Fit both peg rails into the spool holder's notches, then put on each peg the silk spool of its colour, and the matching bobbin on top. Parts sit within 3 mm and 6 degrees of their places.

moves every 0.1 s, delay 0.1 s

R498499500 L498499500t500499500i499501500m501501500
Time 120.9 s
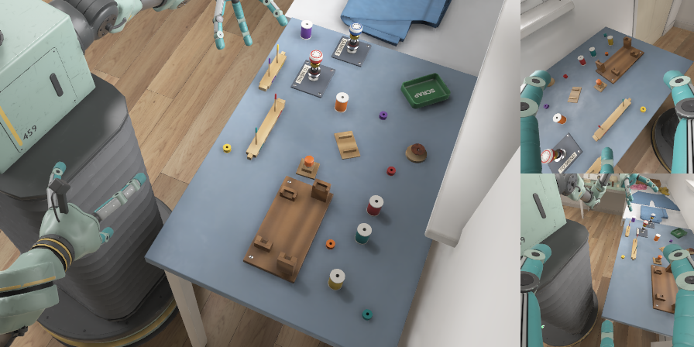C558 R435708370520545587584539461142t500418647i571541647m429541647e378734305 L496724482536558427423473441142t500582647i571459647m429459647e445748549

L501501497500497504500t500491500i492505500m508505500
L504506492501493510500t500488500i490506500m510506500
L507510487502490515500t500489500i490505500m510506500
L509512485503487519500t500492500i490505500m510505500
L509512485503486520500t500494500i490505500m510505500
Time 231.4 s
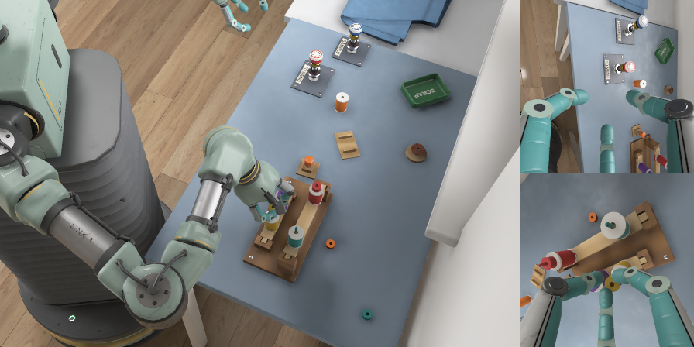C558 R510762395538592504408538489016t500486645i515507646m485507646e460715328 L496738513555583506583445508054t500535647i530483647m470482647e426691569

hold
R498501501
R498503501501500500500
R498506501
R498507500
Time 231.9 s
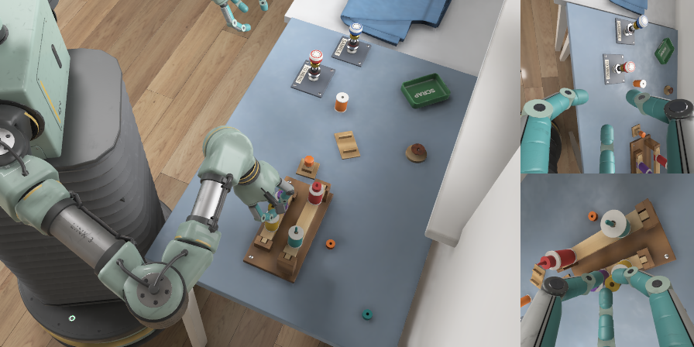C558 R510763396538593505408538490016t500486645i515507646m485507646e460716328 L496738513555583506583445508054t500535647i530483647m470482647e426691569

R499508500
R499509500
R499511500
R499513500t500501499i495499498m505499498
R499512500
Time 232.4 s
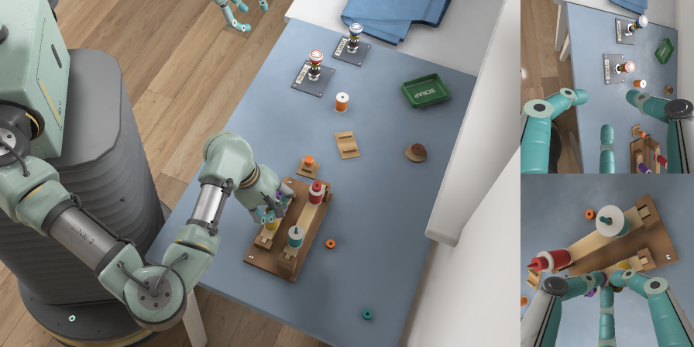C558 R510767396538593505408538490009t500486645i510506644m490506644e460719328 L496738513555583506583445508054t500535647i530483647m470482647e426691569

R499510500t500501500
R499506500i499499500
Rm500500501
Rt500501500
Ri498501500
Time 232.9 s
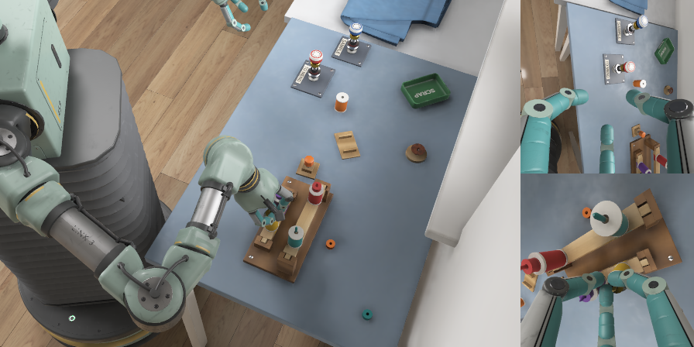C558 R510769396538592505408538490006t500487645i511504644m492503642e459720328 L496738513555583506583445508054t500535647i530483647m470482647e426691569

hold
Rt500497502i503505503m494506504
Rt500492502i508509503m488510505
R498501500t500484501i517515503m478516505
R498501500t500480500i525519501m468521504
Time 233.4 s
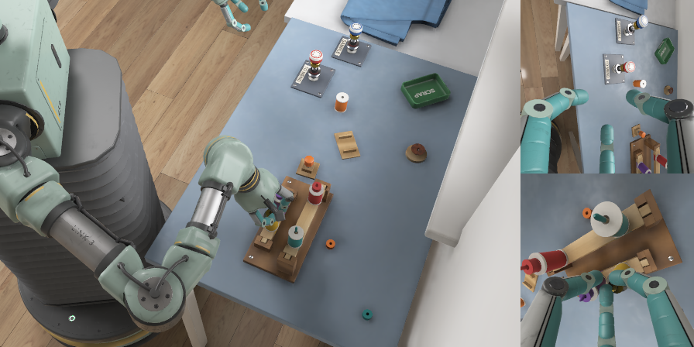C558 R510769396538592505408539490018t500480647i517510647m490505643e459720328 L496738513555583506583445508054t500535647i530483647m470482647e426691569

R498500500i517511500m467522504
R499498500i507503499m478515502
R499486500i499498500m499500500
R499474499m508494500
R503460494500502499500
